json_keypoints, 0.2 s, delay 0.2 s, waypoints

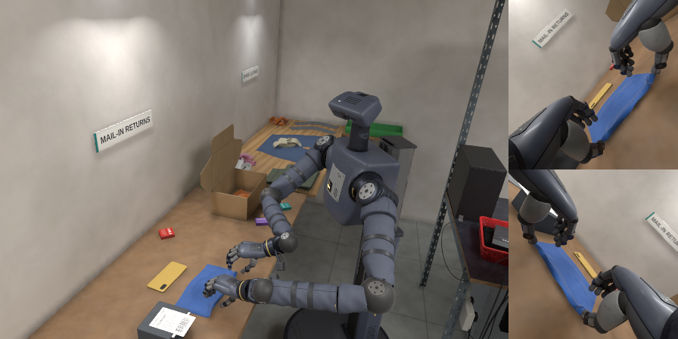R 514 116 852, 41 -23 -88, 89 -11 45, 36, tips 15 21 124, 21 72 126, 4 72 125, -13 73 121, -28 75 109. L 596 255 852, 41 -23 -88, -55 71 -44, 36, tips 15 -22 124, 21 -72 125, 4 -72 125, -13 -72 122, -28 -75 110. Base. Camera 666 1194 1742, -17 -90 -41, -98 17 3
{"right": {"points": [464.8, 143.4, 958.0, 489.4, 118.8, 839.8, 539.2, 112.5, 864.7], "thumb": [15.0, 21.3, 124.1], "index": [21.2, 72.1, 125.5], "middle": [3.9, 72.4, 125.5], "ring": [-12.7, 72.9, 121.5], "little": [-27.6, 74.7, 109.0]}, "left": {"points": [547.4, 282.3, 958.0, 580.9, 274.6, 839.7, 611.7, 235.2, 864.0], "thumb": [14.6, -21.6, 124.2], "index": [21.3, -72.2, 125.3], "middle": [4.3, -72.2, 125.2], "ring": [-12.8, -72.5, 121.8], "little": [-27.8, -74.6, 109.6]}, "base": [0.0, 0.0, 0.000]}

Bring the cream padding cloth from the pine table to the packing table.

{"right": {"points": [475.4, 134.1, 981.3, 490.3, 114.6, 860.5, 542.1, 107.3, 881.2], "thumb": [15.1, 21.0, 124.1], "index": [21.2, 72.2, 125.5], "middle": [3.9, 72.5, 125.5], "ring": [-12.7, 73.0, 121.4], "little": [-27.5, 74.9, 109.0]}, "left": {"points": [551.5, 281.9, 976.8, 583.6, 274.6, 858.1, 614.8, 234.9, 882.1], "thumb": [14.7, -20.6, 124.2], "index": [21.3, -72.3, 125.3], "middle": [4.3, -72.3, 125.2], "ring": [-12.8, -72.5, 121.7], "little": [-27.8, -74.8, 109.5]}}
